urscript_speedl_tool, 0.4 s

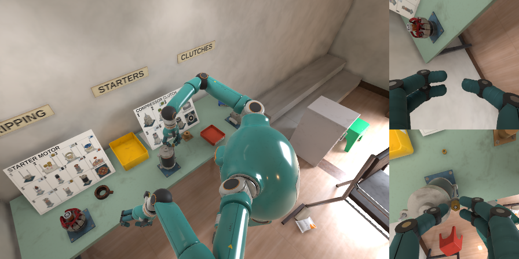R -126 889 716, 0 100 0, 88 0 48, 16, tips 0 -17 145, 12 16 146, -12 16 146. L -253 845 268, -60 79 -9, 80 60 0, 20, tips 0 19 130, 12 -18 131, -12 -18 131. Base. Camera 1087, 0 73 68, 100 0 0

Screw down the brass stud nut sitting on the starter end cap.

speedl(in_tool([-0.004, 0.002, 0.000, -0.01, 0.00, -2.07]), a=5) # right
rq_move(223) # right
set_thumb([0.000, 0.000, 0.000]) # right
set_index([0.000, 0.000, 0.000]) # right
set_middle([0.000, 0.000, 0.000]) # right
speedl(in_tool([0.000, 0.000, 0.000, 0.00, 0.00, 0.00]), a=5) # left
rq_move(214) # left
set_thumb([0.000, 0.000, 0.000]) # left
set_index([0.000, 0.000, 0.000]) # left
set_middle([0.000, 0.000, 0.000]) # left
set_base([0.000, 0.000, 0.000])
